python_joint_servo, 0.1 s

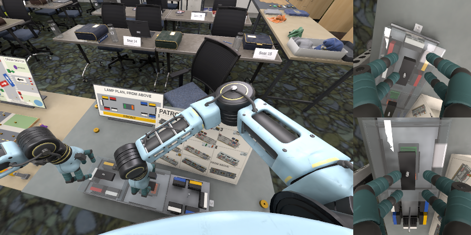R joints 82 -3 -107 106 77 -76 131, 256 91 982, 0 0 -100, 94 -34 0, 32, tips 19 -24 130, 19 25 130, -19 24 130, -19 -24 130. L joints 51 87 -72 131 -106 75 45, 331 321 1000, 0 0 -100, 100 -1 0, 42, tips 19 29 131, 19 -29 131, -19 -30 131, -19 30 131. Torso joints 839. Base. Camera 127 -7 1531, 60 -9 -79, -15 -99 0
right.servo_j([1.425, -0.046, -1.868, 1.858, 1.343, -1.331, 2.294])
right.gripper.move(0.032)
right.move_thumb(0.019, -0.024, 0.130)
right.move_index(0.019, 0.025, 0.130)
right.move_middle(-0.019, 0.024, 0.130)
right.move_ring(-0.019, -0.024, 0.130)
left.servo_j([0.885, 1.525, -1.265, 2.290, -1.848, 1.309, 0.789])
left.gripper.move(0.042)
left.move_thumb(0.019, 0.029, 0.131)
left.move_index(0.019, -0.029, 0.131)
left.move_middle(-0.019, -0.030, 0.131)
left.move_ring(-0.019, 0.030, 0.131)
torso.move(0.839)
base.move(0.000, 0.000, 0.000)

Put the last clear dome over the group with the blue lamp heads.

right.servo_j([1.539, 0.167, -1.796, 2.047, 1.436, -1.375, 2.246])
right.gripper.move(0.036)
right.move_thumb(0.019, -0.026, 0.131)
right.move_index(0.019, 0.027, 0.131)
right.move_middle(-0.019, 0.026, 0.131)
right.move_ring(-0.019, -0.026, 0.131)
left.servo_j([0.885, 1.522, -1.265, 2.290, -1.850, 1.310, 0.791])
left.gripper.move(0.043)
left.move_middle(-0.019, -0.029, 0.131)
